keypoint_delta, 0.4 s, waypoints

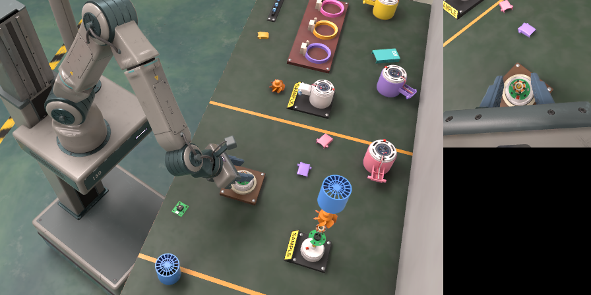R 59 1063 678, 65 69 32, 44 0 -90, 44. Base. Camera 1140, 0 82 58, 100 0 0

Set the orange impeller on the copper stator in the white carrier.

R553484648487501513500502508
